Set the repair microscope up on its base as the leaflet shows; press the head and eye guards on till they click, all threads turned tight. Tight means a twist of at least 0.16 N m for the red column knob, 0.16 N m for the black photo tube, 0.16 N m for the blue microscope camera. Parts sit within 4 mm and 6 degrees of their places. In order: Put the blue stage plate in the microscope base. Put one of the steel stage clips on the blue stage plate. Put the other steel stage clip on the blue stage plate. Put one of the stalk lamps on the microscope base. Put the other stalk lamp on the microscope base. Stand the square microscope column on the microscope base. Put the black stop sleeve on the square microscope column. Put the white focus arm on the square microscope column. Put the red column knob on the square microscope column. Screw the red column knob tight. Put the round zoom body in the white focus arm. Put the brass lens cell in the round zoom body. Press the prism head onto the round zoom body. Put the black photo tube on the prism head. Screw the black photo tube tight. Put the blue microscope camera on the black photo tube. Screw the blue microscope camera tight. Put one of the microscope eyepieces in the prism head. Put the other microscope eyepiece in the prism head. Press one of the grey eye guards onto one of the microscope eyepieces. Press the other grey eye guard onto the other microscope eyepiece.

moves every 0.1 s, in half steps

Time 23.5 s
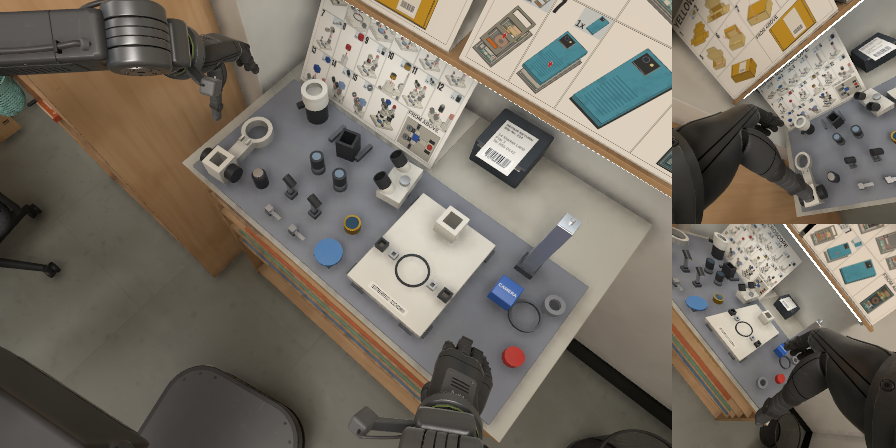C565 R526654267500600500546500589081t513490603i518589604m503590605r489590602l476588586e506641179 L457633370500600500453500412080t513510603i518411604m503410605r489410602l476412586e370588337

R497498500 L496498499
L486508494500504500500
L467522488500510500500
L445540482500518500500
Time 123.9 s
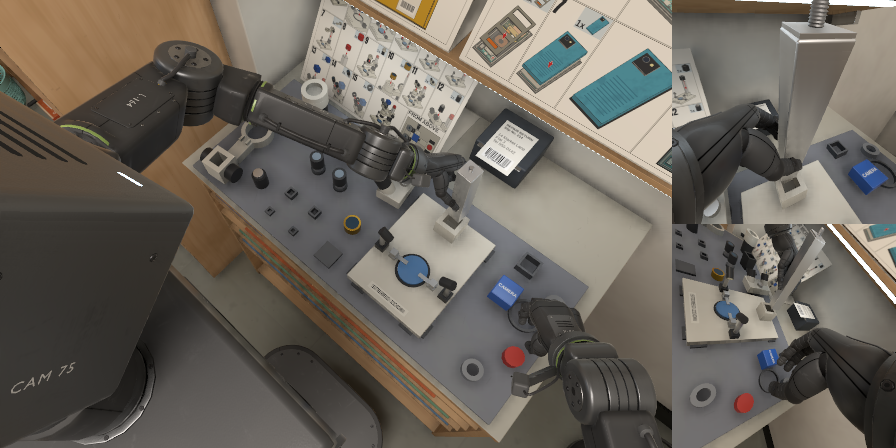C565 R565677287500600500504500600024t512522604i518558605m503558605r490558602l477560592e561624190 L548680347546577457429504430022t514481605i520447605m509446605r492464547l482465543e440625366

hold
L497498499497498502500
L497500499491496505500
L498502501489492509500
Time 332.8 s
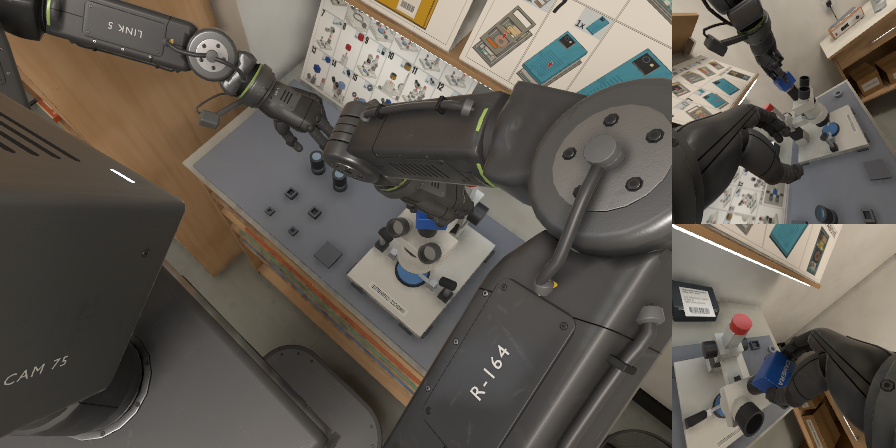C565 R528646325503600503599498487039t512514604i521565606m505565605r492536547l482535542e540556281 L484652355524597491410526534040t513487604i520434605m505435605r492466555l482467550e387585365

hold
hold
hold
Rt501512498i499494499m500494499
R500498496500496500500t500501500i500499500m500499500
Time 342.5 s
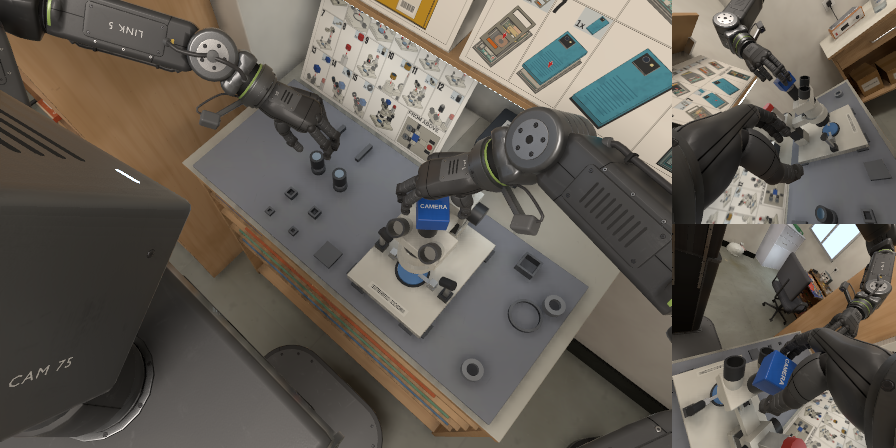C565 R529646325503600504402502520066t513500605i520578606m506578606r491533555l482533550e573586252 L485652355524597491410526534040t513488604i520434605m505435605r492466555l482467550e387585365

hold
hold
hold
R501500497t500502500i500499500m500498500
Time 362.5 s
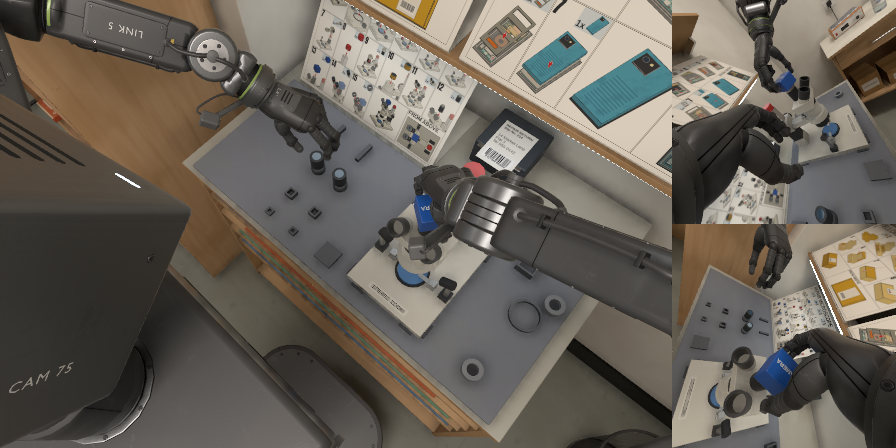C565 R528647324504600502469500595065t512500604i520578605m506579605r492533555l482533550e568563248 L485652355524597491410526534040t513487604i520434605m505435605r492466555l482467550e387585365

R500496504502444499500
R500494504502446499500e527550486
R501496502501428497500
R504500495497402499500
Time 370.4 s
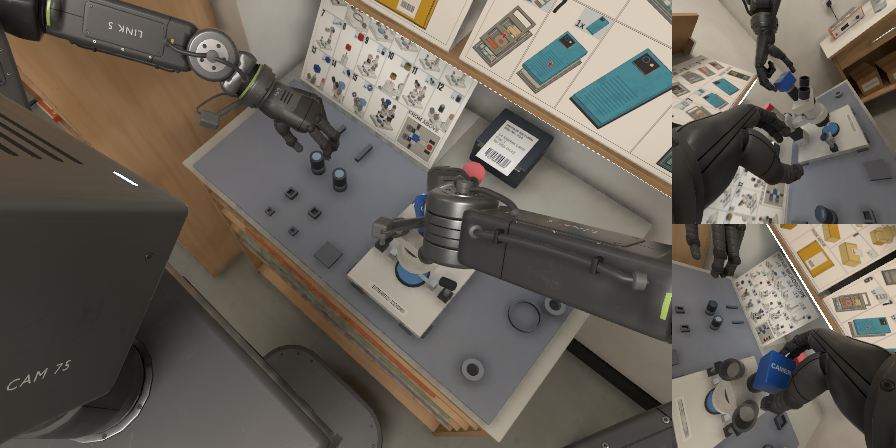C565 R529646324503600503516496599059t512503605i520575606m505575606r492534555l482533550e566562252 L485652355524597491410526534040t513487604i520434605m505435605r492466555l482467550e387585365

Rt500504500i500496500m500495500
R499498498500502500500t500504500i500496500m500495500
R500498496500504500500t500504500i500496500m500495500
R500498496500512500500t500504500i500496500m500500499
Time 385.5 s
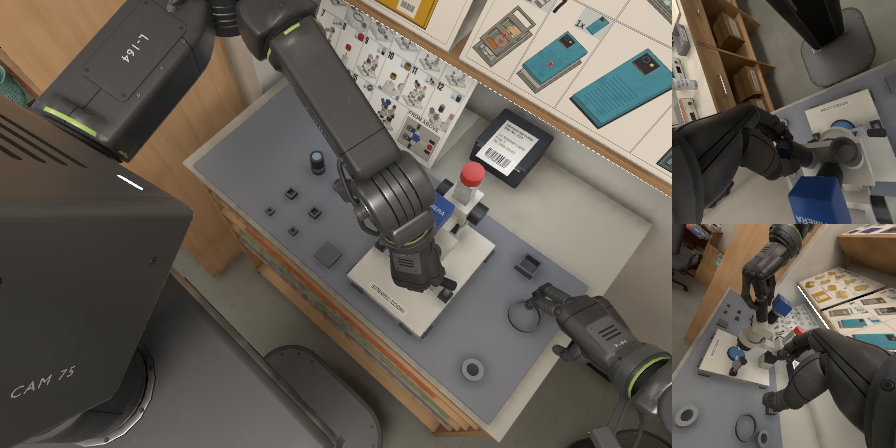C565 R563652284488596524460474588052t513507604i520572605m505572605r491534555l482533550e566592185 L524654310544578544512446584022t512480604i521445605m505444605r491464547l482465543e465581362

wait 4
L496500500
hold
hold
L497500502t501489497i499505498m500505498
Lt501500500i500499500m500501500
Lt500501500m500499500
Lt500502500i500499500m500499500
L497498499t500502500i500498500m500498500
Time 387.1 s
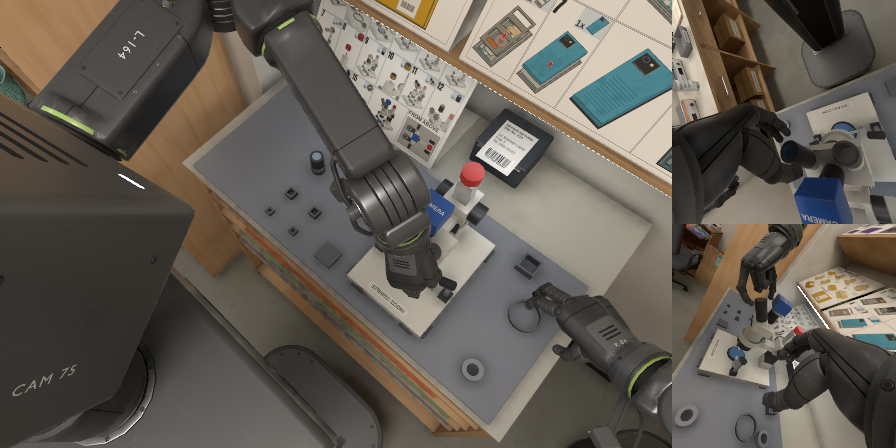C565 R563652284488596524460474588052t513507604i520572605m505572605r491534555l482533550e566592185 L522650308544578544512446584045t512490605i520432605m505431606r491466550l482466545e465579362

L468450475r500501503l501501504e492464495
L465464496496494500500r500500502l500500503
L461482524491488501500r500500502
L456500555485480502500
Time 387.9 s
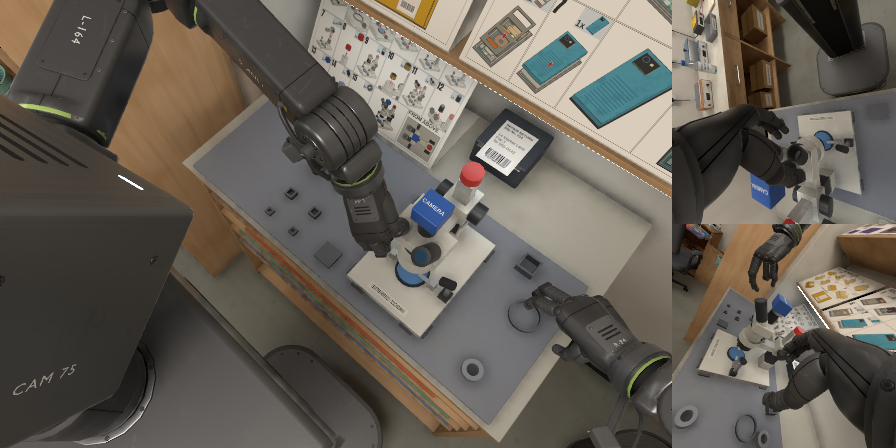C565 R562652284488596524460474588052t513507604i520572605m505572605r491534555l482533550e566592185 L508649325533586539493461592052t513493604i520429605m505428606r492466555l482467549e442580372

L446546615475462506500
L448556614475462506500
L449562611475462506500
L449570609475462506500e415544498
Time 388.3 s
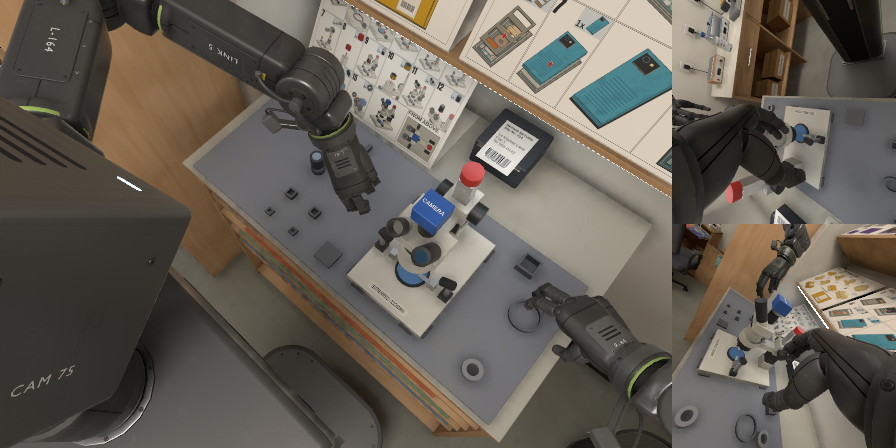C565 R562652284488596524460473588052t513507604i520572605m505572605r491534555l482533550e566592185 L500659344521592531473475593052t513493604i520429605m505428606r492466555l482467549e422589375

L450574606475462506500e433542494
L452580602478462506500m500501500e446540493
L455584598476464507500e465544493
L455588595476464507500e477546493
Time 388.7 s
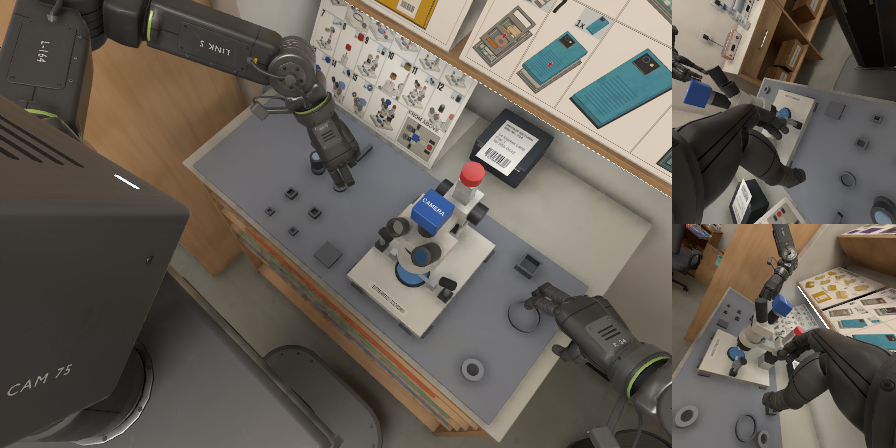C565 R562652284488596524460474588052t513507604i520572605m505572605r491534555l482533550e566592185 L492673361512597521454487588052t513493604i520429605m505428606r492466555l482467549e411596374

L457590594476462507500e487546494
L458592592478462506500
L460590588478464506500
L464580579481468507500
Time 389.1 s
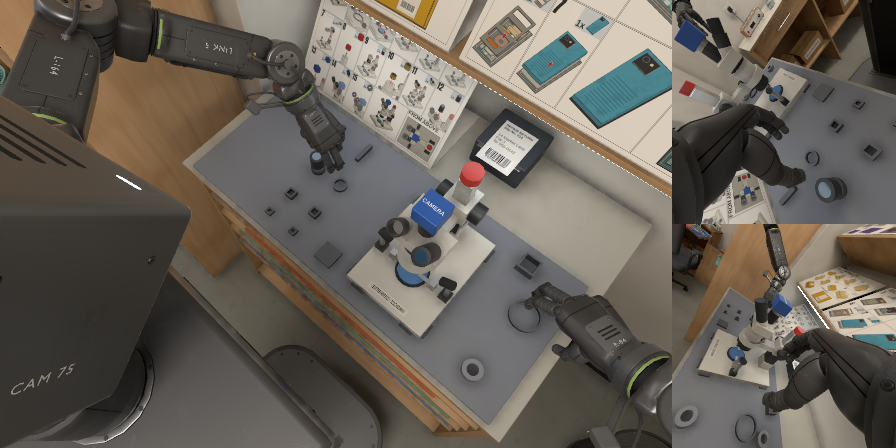C565 R562652284488596524460474588052t513507604i520572605m505572605r491534555l482533550e566592185 L485689377504600508437496577052t513493604i520429605m505429606r492466555l482467549e410605373

L469570568483472506500
L476554552487478506500
L482540539490482504500
L489522521
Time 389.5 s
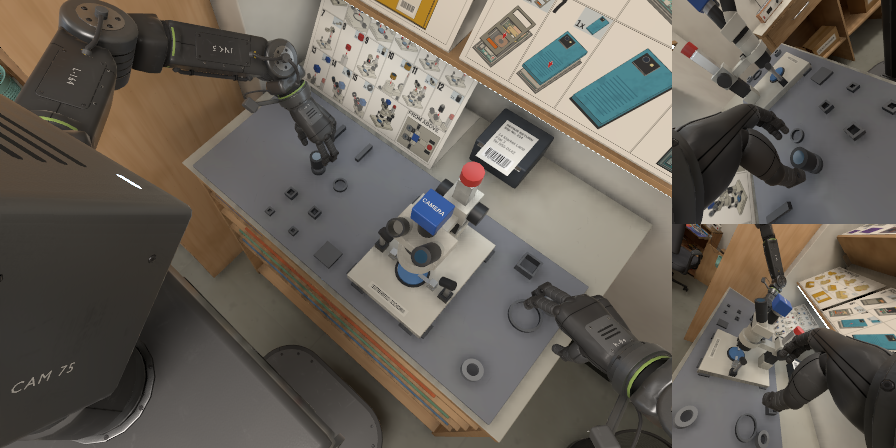C565 R562652284489596524460474588052t513507604i520572605m505572605r491534555l482533550e566592185 L481698386500600500427500569052t513493604i520429605m505429606r492466555l482467549e413612372

L494510509
hold
hold
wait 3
L501498497
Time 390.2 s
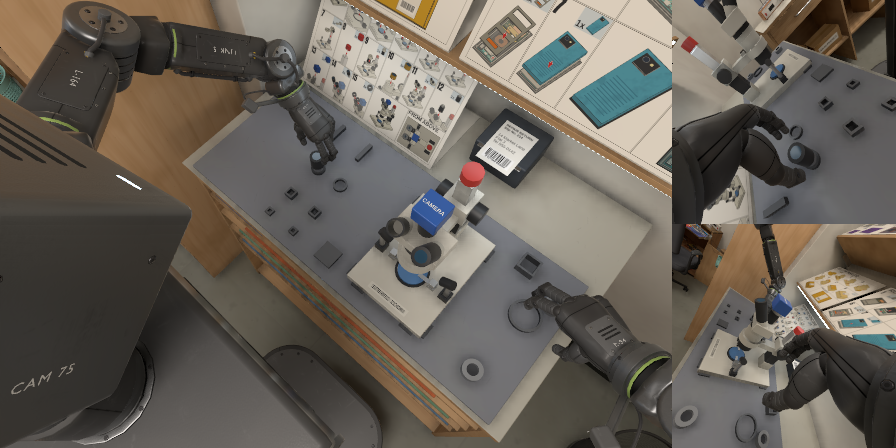C565 R562652284488596524460474588052t513507604i520572605m505572605r491534555l482533550e566592185 L481699386500600500426500568052t513493604i520429605m505429606r492466555l482467549e414613372

hold
hold
hold
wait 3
L499516498t500495500i500505500m500505500l501501501
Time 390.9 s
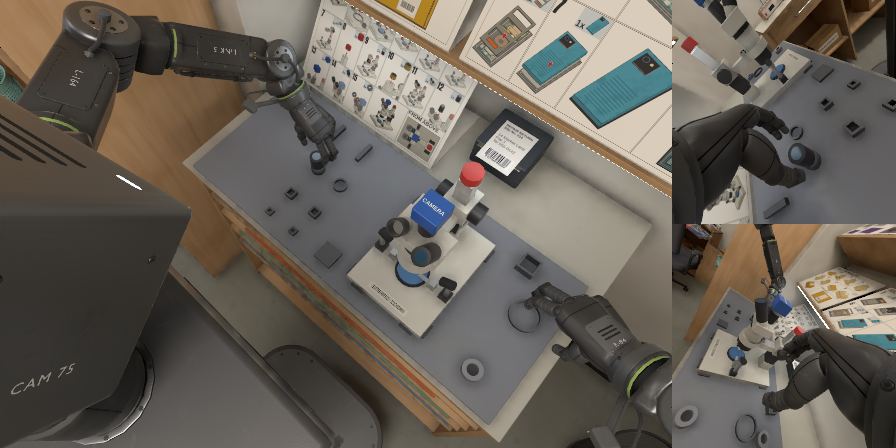C565 R562652284488596524460474588052t513507604i520572605m505572605r491534555l482533550e566592185 L481699386500600500426500568052t513493604i520429605m505429606r492466555l482467549e414613372

L501534497
L501542497t500495500i500505500m500505500
L501538497t500496500i500505500m500506500
L498524497t500496500i500505500m500506500
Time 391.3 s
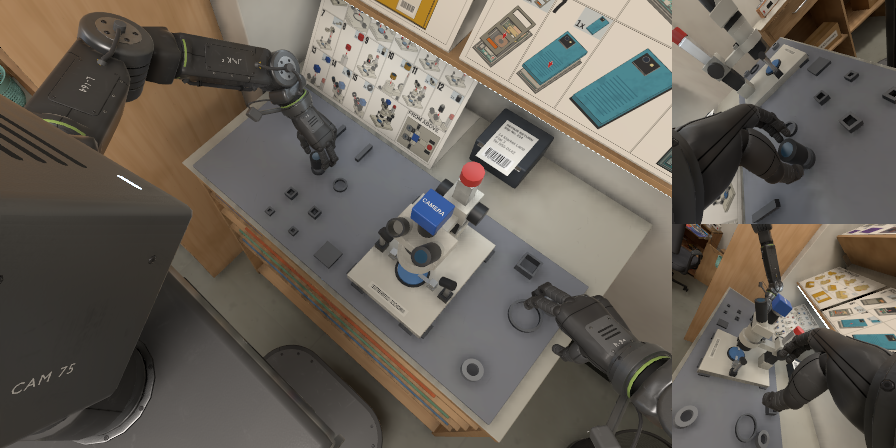C565 R562652284488596524460474588052t513507604i520572605m505572605r491534555l482533550e566592185 L481705386500600500427500568039t513487604i520435605m505436606r492466556l482468550e417617371

Lt500496500i500505500m500506500
Lt500496500i500505500m500506500
L499500498t500496500i500505500m500506500
Lt500496500i500505500m500506500
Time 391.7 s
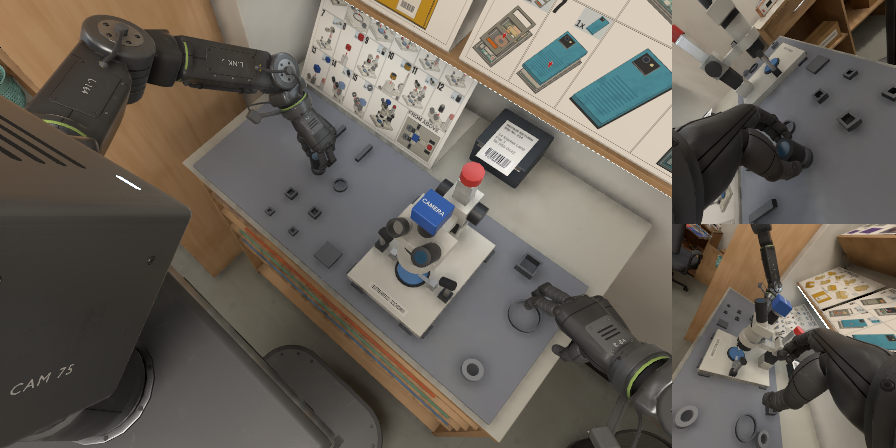C565 R562652284488596524460474588052t513507604i520572605m505572605r491534555l482533550e566592185 L481706386500600500426500568028t513483605i520441605m505443606r492466556l482468550e417618371

Lt500496500i500505500m500506499
Lt499500500i500505500m500501499
Li500506500
Lt500491498i500503499m500505498r500500499l500500499
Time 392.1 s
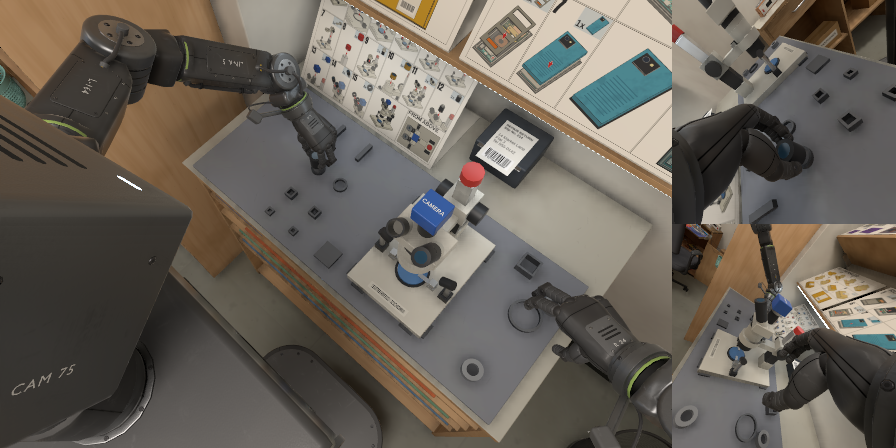C565 R562652284488596524460474588052t513507604i520572605m505572605r491534555l482533550e566592185 L481706386500600500426500568026t512484605i520446606m505444605r492466556l482468550e417618371

Lt502482496i499505498m500509497r500500497l500500498
Lt502482496l501500498
Li499507498l501500498
Lm500509497r500500498l501500498
Lr500500498
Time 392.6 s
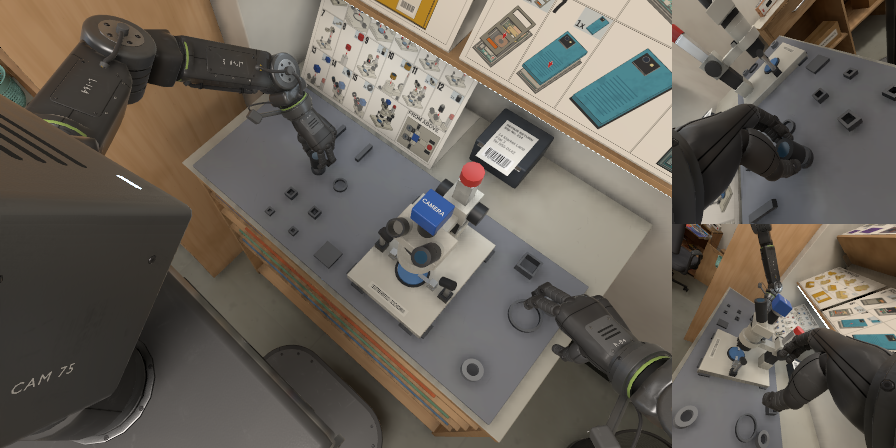C565 R562652284488596524460474588052t513507604i520572605m505572605r491534555l482533550e566592185 L481706386500600500426500568023t513481604i520445605m505445605r492466552l483467547e417618371

L499496498r500500498l500500498
L499490498
L497482499r500500498l500500498
L497476499
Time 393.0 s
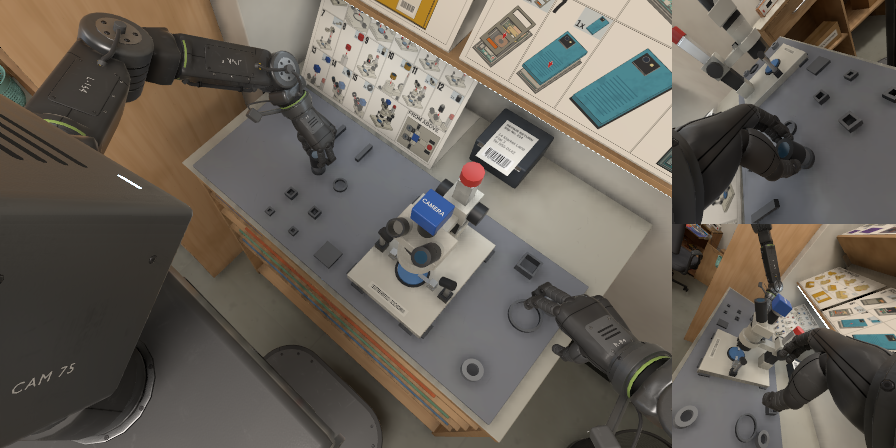C565 R562652284488596524460474588052t513507604i520572605m505572605r491534555l482533550e566592185 L481705386500600500427500568023t513481604i520445605m505445605r492467550l482467545e417617371

L499464498504502502500
L501450494512510504500t502484496r500499498l500499499
L503430486523520507500
L505412478531530509500t502483496l500499499
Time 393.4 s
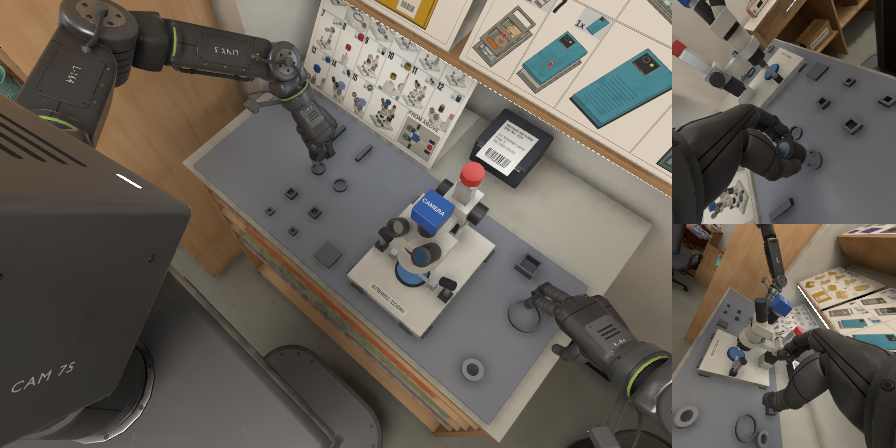C565 R562652284488596524460474588052t513507604i520572605m505572605r491534555l482533550e566592185 L481696385498600509432492573023t513481604i520445605m505445605r492466548l482466544e414611372

L510396463539538509500t502481495i498508497m500510496r500499499l500499499
L516386450544542511500t502479494i498510497m500511496
L521384435545544508500t502478494l500499499
L526388423545544505500m499512495r499499499e504424502
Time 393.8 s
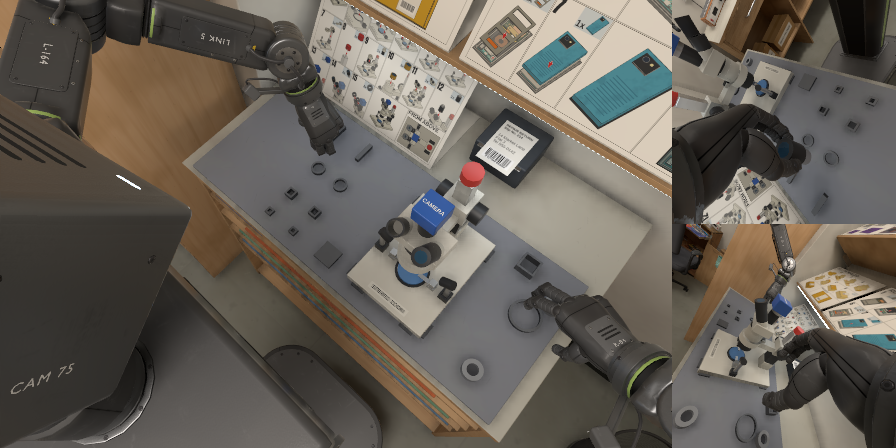C565 R562652284488596524460474588052t513507604i520572605m505572605r491534555l482533550e566592185 L484677377498594534451469582023t514481604i520445605m505445606r492465547l482465543e411597374

L527396413543544504500e518434503
L530402407539546502500e530440503
L533410400535548500500e537446503
L534418395529548498500e549450503
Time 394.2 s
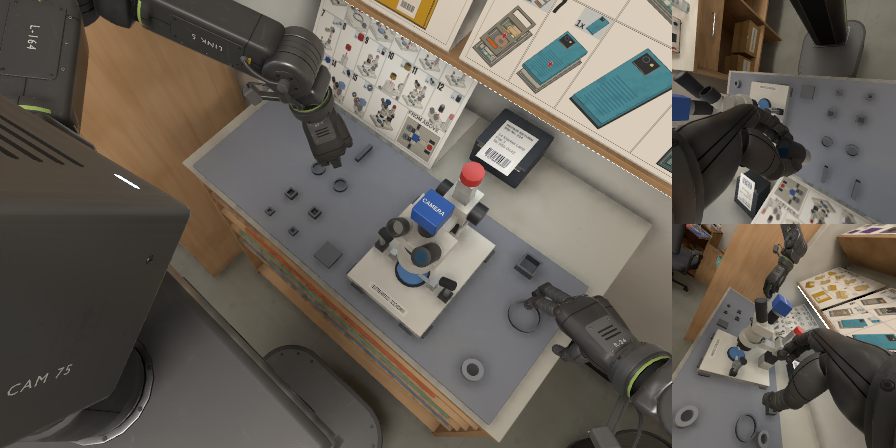C565 R562652284488596524460474588052t513507604i520572605m505572605r491534555l482533550e566592185 L490661362510584554474450583022t514481605i520445605m504446605r491464547l482465543e414587374

L536426391524550497500e566456500
L536434386520550497500e578456497
L539444384513552499500e589458492
L540456382510552501500t500479494r500499500e600462488
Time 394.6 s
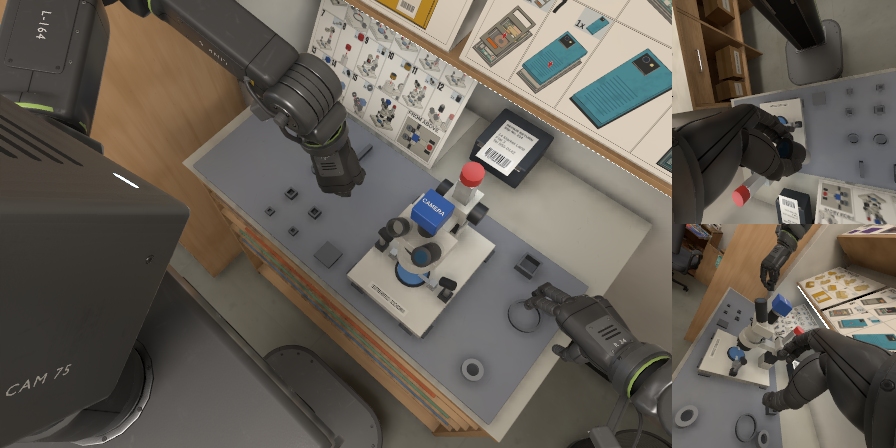C565 R562652284488596524460474588052t513507604i520572605m505572605r491534555l482533550e566592185 L497649343528577557498441581022t514481605i520445605m504446605r491464547l482465543e426579374

L542468381507552503500e609470483
L543478382504552507500e617472473
L540488393502548508500
L538496409501540509500
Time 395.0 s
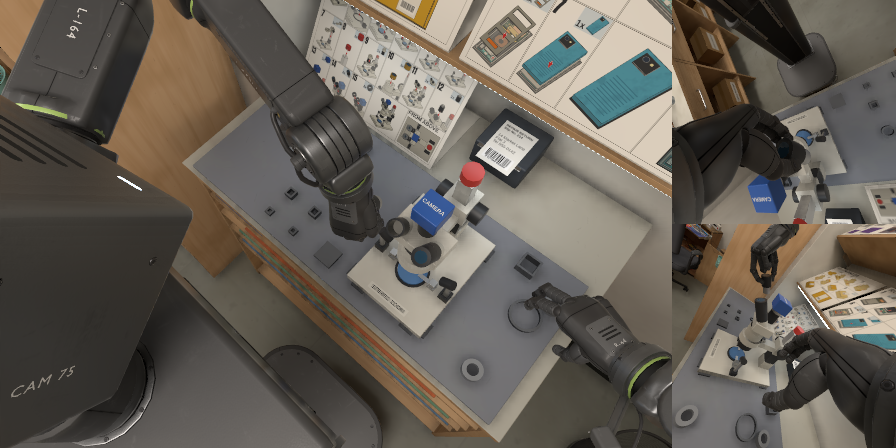C565 R563652284488596524460474588052t513507604i520572605m505572605r491534555l482533550e566592185 L505646324541576550523439575022t513481605i520445605m504446605r491464547l482465543e445573370

L532506434500530507500
L525514461498522504500
L517516485498512501500
L507510496500506500500
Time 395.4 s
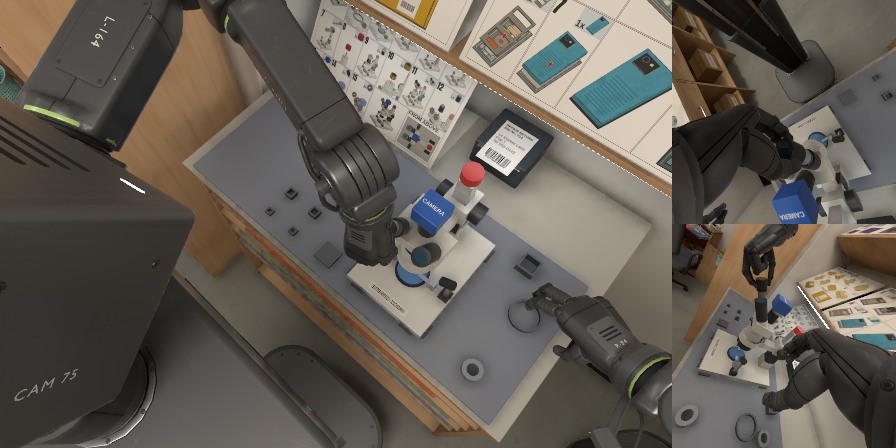C565 R563652284488596524460474588052t513507604i520572605m505572605r491534555l482533550e566592185 L510648317544578544534440572022t513481605i520445605m504446605r491464547l482465543e455575366

hold
hold
L497500499t499485496i499507498m501509496
hold
hold
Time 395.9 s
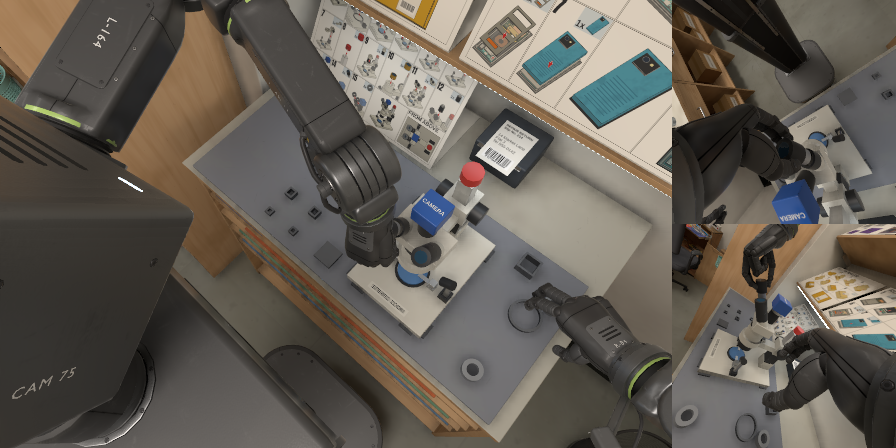C565 R563652284488596524460474588052t513507604i520572605m505572605r491534555l482533550e566592185 L510649317544578544534439572023t513481605i520445605m505445605r491464547l482465543e456575366

hold
L496498500
L494498501
Lt502484496
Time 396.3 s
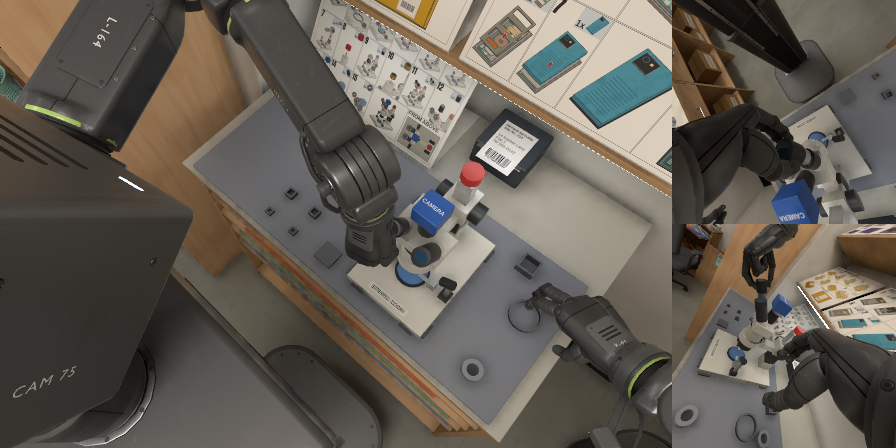C565 R563652284488596524460474588052t513507604i520572605m505572605r491534555l482533550e566592185 L510649317544578544534439572023t512481604i520445605m506445605r491464547l482465543e456575366

hold
hold
Lt502483496m499510496
hold
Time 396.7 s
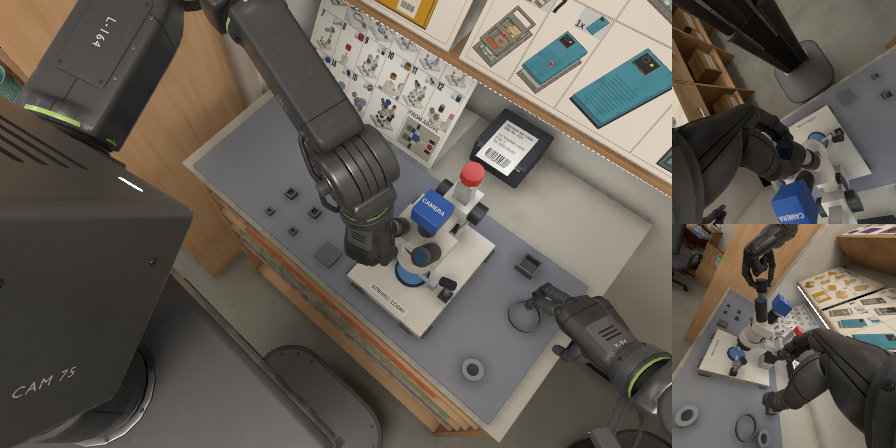C565 R563652284488596524460474588052t513507604i520572605m505572605r491534555l482533550e566592185 L510649317544578544534439572023t513481604i520445605m506445605r491464547l482465543e456575366

Li498508498
hold
Lt501485496i498507498
hold
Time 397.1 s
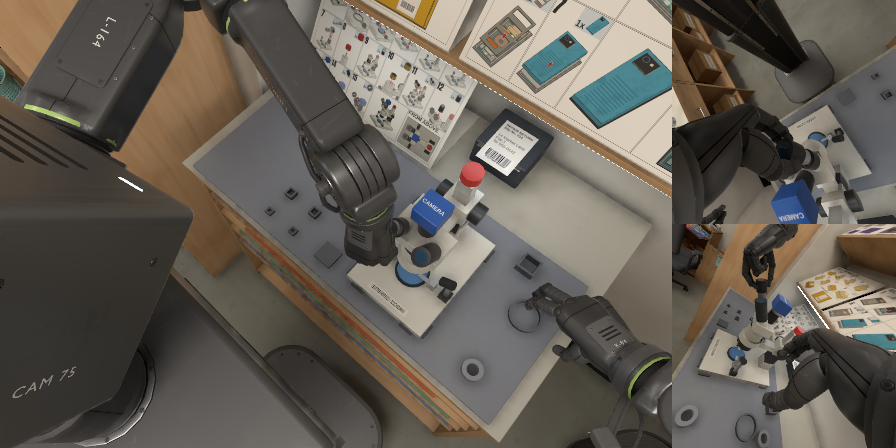C565 R563652284488596524460474588052t513507604i520572605m505572605r491534555l482533550e566592185 L510649317544578544534439572023t513481604i519445605m505445605r491464547l482465543e456575366

hold
L498500501
L500502500498502497500
L500504500
L499504503
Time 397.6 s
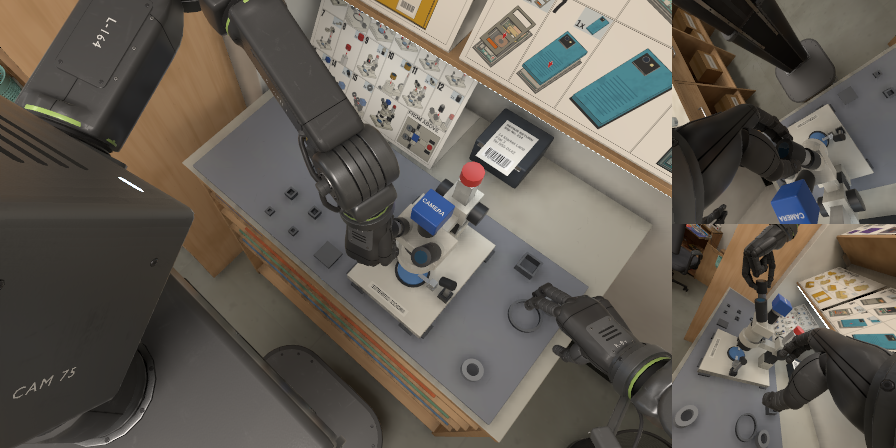C565 R563652284488596524460474588052t513507604i520572605m505572605r491534555l482533550e566592185 L510649317546578543534440572023t513481604i519445605m505446605r491464547l482465543e455576366

L499504503
L500504504
L499506503
L500508504
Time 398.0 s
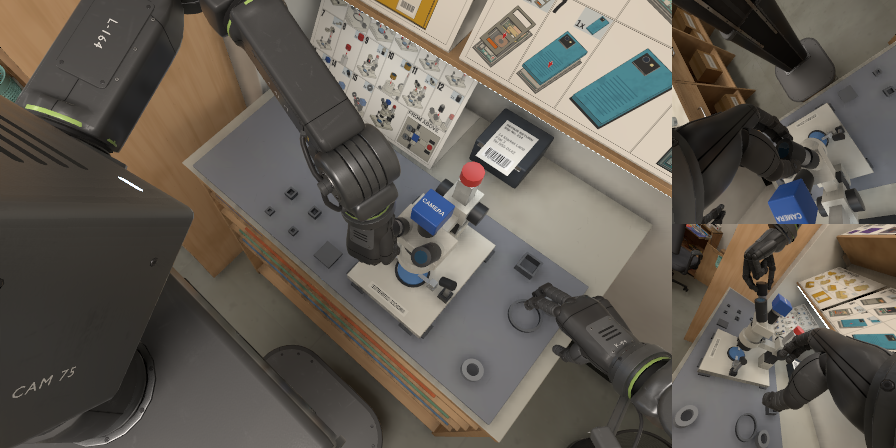C565 R563652284488596524460474588052t513507604i520572605m505572605r491534555l482533550e566592185 L511650318546578543534440572023t513481604i519445605m505446605r491464547l482465543e455576367

L502508503
L503508505
L503508505
L501508506
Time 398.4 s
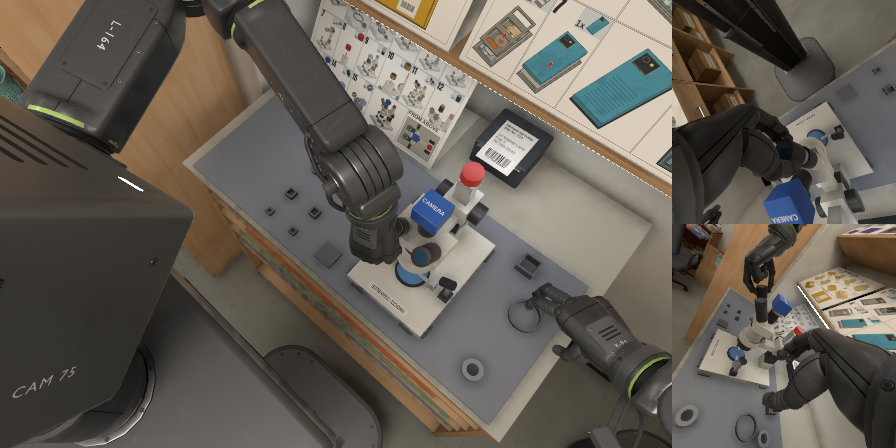C565 R563652284488596524460474588052t513507604i520572605m505572605r491534555l482533550e566592185 L512652319546578543534440572023t513481604i519445605m505446605r491464547l482465543e456577367

L501508506
L501508506
L503510505
L503510505
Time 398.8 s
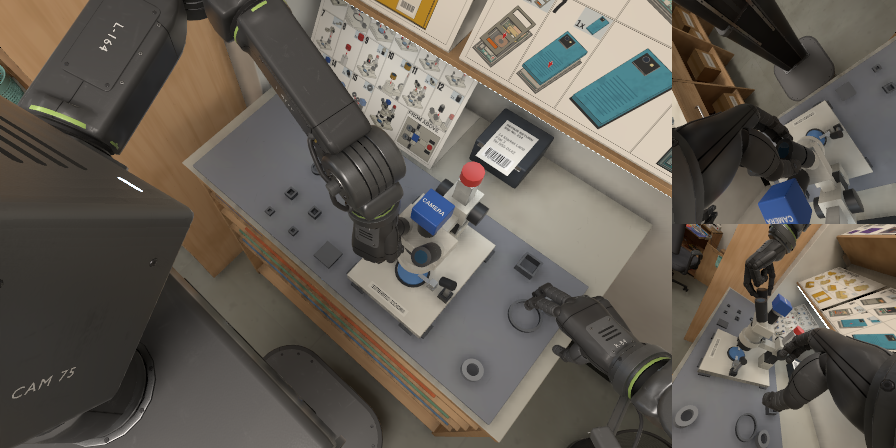C565 R563652284488596524460474588052t513507604i520572605m505572605r491534555l482533550e566592185 L513653320546578543534440572023t513481604i519445605m505446605r491464547l482465543e456579367

hold
L499504503
Lt501482496m500510496
Lt502480494i499509497m500511495
